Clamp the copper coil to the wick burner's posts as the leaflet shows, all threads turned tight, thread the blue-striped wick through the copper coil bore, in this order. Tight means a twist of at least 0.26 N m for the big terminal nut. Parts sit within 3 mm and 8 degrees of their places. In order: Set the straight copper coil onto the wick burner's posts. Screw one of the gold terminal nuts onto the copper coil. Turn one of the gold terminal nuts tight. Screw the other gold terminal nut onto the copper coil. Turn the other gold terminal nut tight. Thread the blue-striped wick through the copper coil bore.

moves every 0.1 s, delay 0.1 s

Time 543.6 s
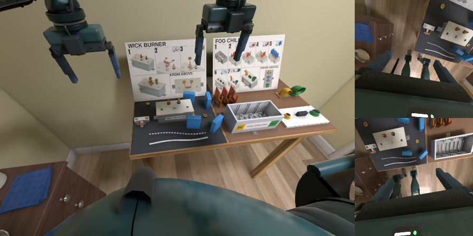C549 R529550347500600501598500520110e591508305 L442558338500600500598500520110e396516279

hold
B500498500
B502494499
B504489498
B506483496
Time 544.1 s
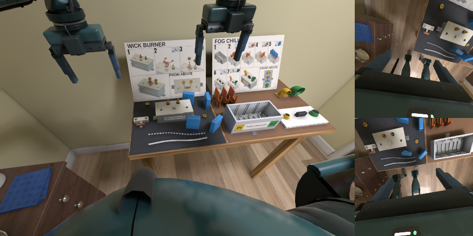C549 R529550347500600501598500520110e591508305 L442558338500600501598500520110e396516279

B507477495
B508472494
B509468494
B510466493
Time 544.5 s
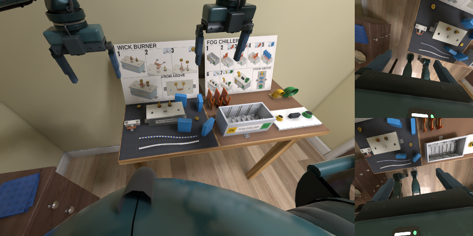C549 R529550347500600501598500520110e590508305 L442558338500600501598500520110e395516278

B511464493
B512463492
B512462492
B511463492
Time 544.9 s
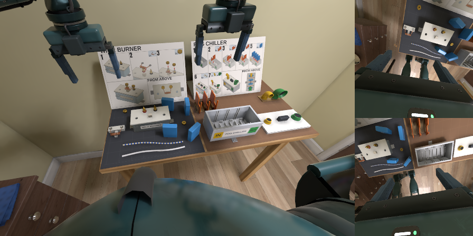C549 R529550347500600501598500520110e591508305 L442558338500600500598500520110e396516279

B510465493
B510468494
B509472494
B507476495
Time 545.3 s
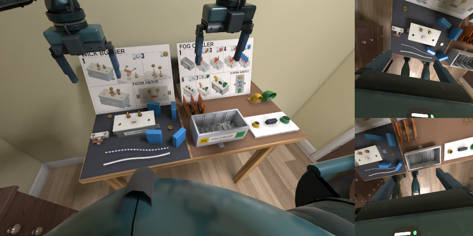C549 R529550347500600501598500520110e591508305 L442558338500600500598500520110e396516279

B506481496
B504487497
B502493498
hold
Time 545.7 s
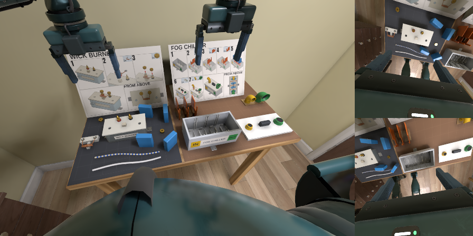C549 R529550347500600501598500520110e591508305 L442558338500600500598500520110e396516279

hold
hold
hold
hold
hold
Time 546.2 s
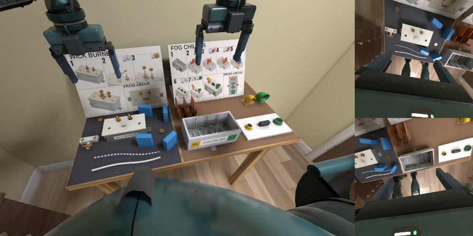C549 R529550347500600501598500520110e591508305 L442558338500600500598500520110e396516279

hold
R506500500 L496504499500496500460
R513500500 L492510497500492500460
R521500499 L485519494500485500460
R524500499499500500500 L478526491500479500460
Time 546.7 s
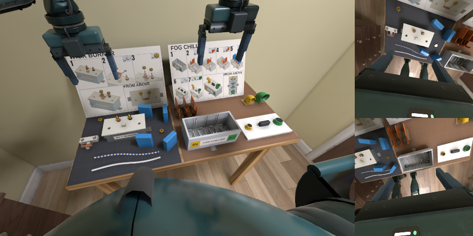C549 R533550347500600501598500520110e595509303 L440561337500600501596500527092e393517277

R522500499 L472533489500473500460
R517500499 L468537488500469500460
R509500499 L467540488499467500460
R503500500 L467539488499466500463
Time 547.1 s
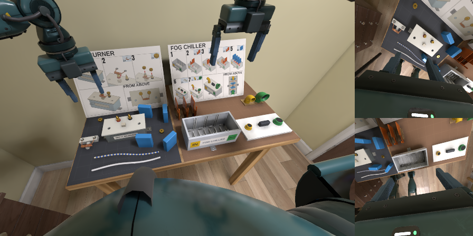C549 R541550346500600500598500520110e599511301 L430573333500600501581500558061e386522272

L466539488500467500500e481514479
L466540487500467500500e483513479
L469540488500467500500
L472541489500467500500
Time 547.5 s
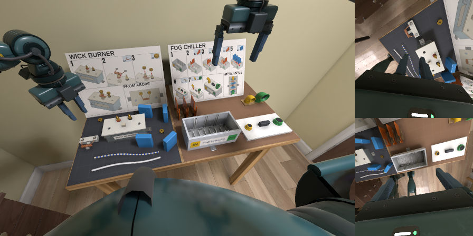C549 R541550346500600500598500520110e600511301 L416589328500600500545500589025e378529264

L478543491500468500500
L484544493500469501500
L491540497500475501500
L496534499500481500500
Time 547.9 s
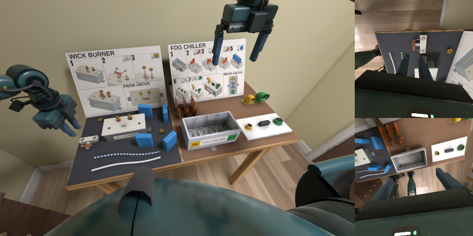C549 R541550346500600500598500520110e600511301 L407607325500600500500500600024e375536259

L500523500500488500500
L501513500500494500500
L500505500
hold
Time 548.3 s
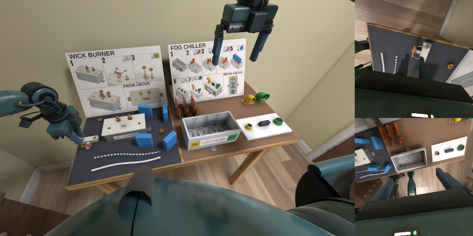C549 R541550346500600500598500520110e600511301 L406618325500600500480500598024e375540260

L500500500
hold
hold
L500500500
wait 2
L500504500
L500510500
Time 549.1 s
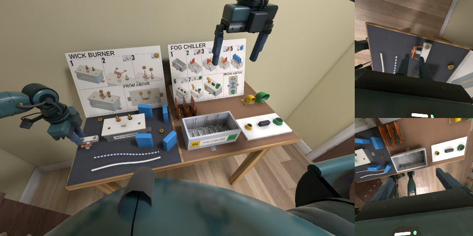C549 R541550346500600500598500520110e599511301 L406619325500600500480500598024e375540260

L500517500
L500520500
L500520500500499500500e503505505
L500517500
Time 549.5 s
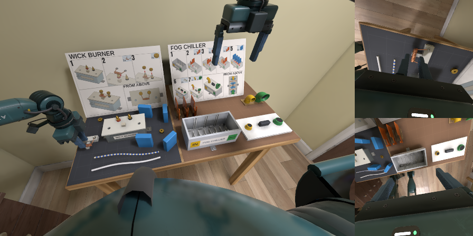C549 R541550346500600500598500520110e600511301 L406626325500600499480501598024e376543262

L500511500
L500506500
hold
L500501500
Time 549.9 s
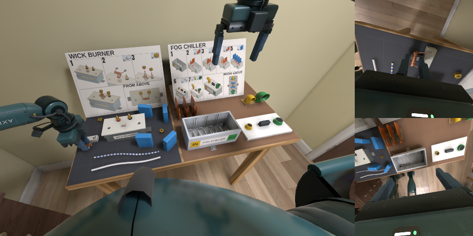C549 R541550346500600500598500520110e599511301 L406629325500600499479501598024e377544262

L500500500501500500476
hold
hold
hold
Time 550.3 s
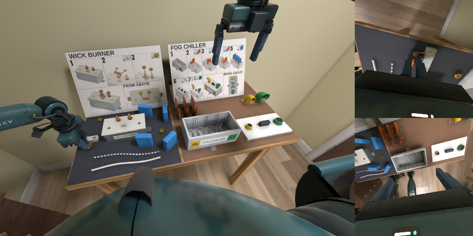C549 R541550346500600500598500520110e599511301 L406629325500600500479500598011e376544262

hold
hold
L500497500
L500493500
L500483501
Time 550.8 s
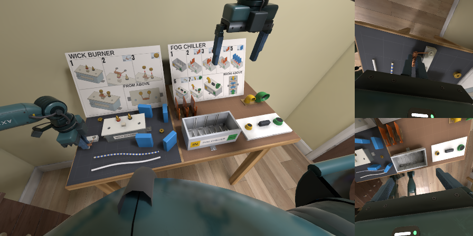C549 R541550346500600500598500520110e599511301 L406628325500600500479500598010e376544262

L500473500
L500461500
L502454501
L509455504
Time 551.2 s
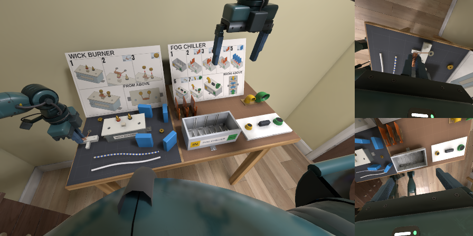C549 R541550346500600500598500520110e599511301 L406613325500600501479499598010e374538259

L517462507499501500500
L528473513e512487519
L537482518e519487528
L545490521e524493533
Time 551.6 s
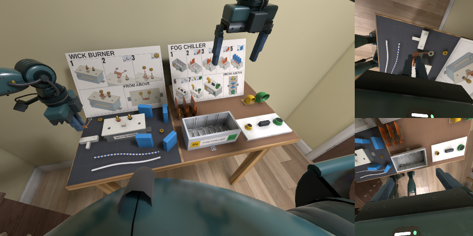C549 R541550346500600500598500520110e600511301 L415602328500600500480500598010e377534263

L549494521e528498535
L549497521e530498533
L544499520
L535502516
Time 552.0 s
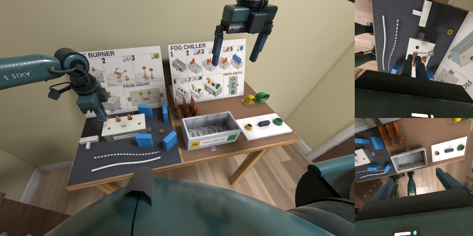C549 R541550346500600500598500520110e600511301 L434599337500600500480500598010e388532276

L525505511
L514507506
L506506503
L501504501
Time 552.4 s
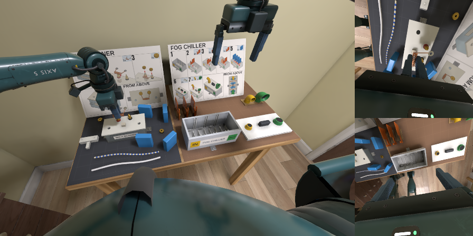C549 R541550346500600500598500520110e599511301 L444601341500600500480500598010e397533284

hold
hold
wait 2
L500503500
L501508500
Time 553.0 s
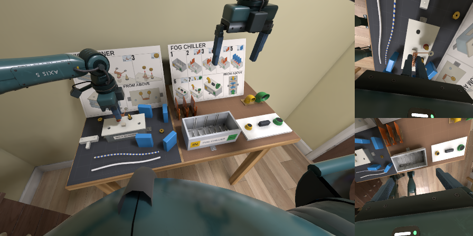C549 R541550346500600500598500520110e599511301 L444602341500600500480500598010e397533284

L502514500
L502517500
L501516499
L500513499
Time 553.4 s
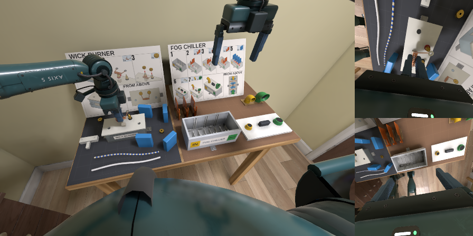C549 R541550346500600500598500520110e599511301 L444607341500600500480500598010e397536284

L500510500
L500508500
L500506500
L500504500
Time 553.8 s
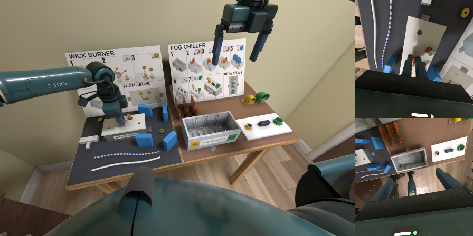C549 R541550346500600500598500520110e600511301 L444612341500600500480500598010e398538285

L500502500
hold
hold
L500500500500501500512
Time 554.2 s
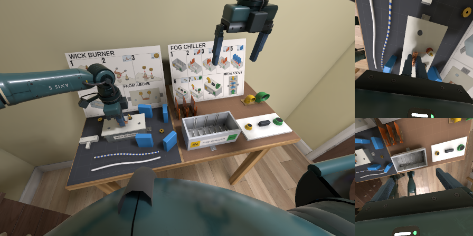C549 R541550346500600500598500520110e599511301 L444613341500600500480500598010e398538285

hold
hold
hold
L500499500500499500500
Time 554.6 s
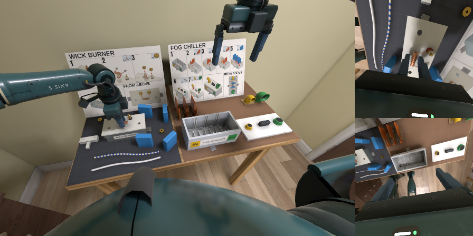C549 R541550346500600500598500520110e599511301 L444613341500600500481500598022e398538285

L500497500500498500500
L500492500500496500500
L500486500500489500500
L500480501500480500512
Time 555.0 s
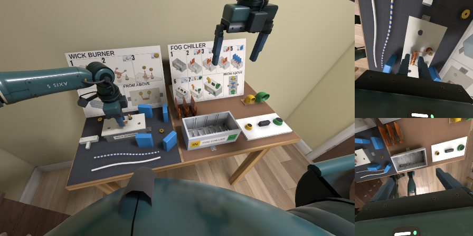C549 R541550346500600500598500520110e600511301 L444610341500600500476500597022e397538285

L497479502500469501500
L493480504500460501500
L486485507500455500500
L481491510500452500500e498493498
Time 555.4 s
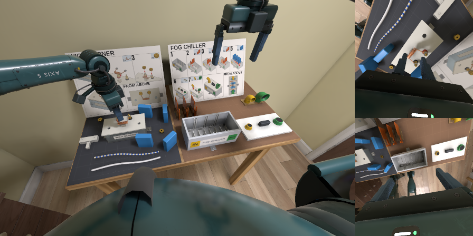C549 R541550346500600500598500520110e599511301 L441601342500600500428500570034e396533284

L477497512500451500500e498495498
L475499514500451500500e499498499
L474501514500451500500e500502501
L474501515500451501500e501501500
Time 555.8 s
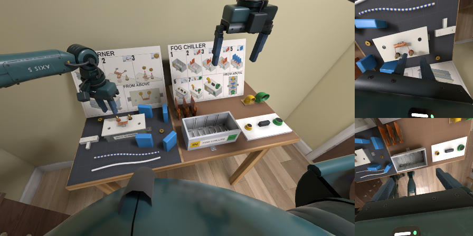C549 R541550346500600500598500520110e600511301 L431601348500600500400500506034e396532283

L474501514500451501500e502502502
L473501514500451500500e502500501
L473501514500451500500e503502502
L473501515500451501500e506503504
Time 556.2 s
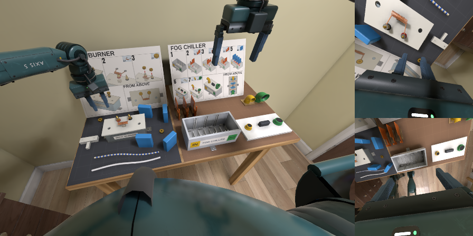C549 R541550346500600500598500520110e600511301 L422601353501600500415500447034e397533284

L474501515500451501500
L474501514500451501500
L477504512501451500500
L480508510501451501500
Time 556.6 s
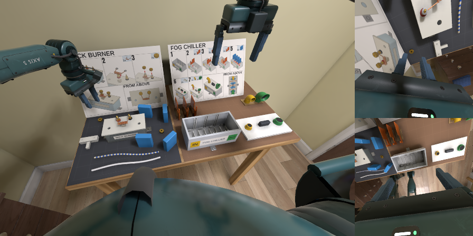C549 R541550346500600500598500520110e600511301 L411602359500600499470500404034e399534286

L486515508500451501500
L491520505500451500500
L496526502500452500500
L498527501500455501500
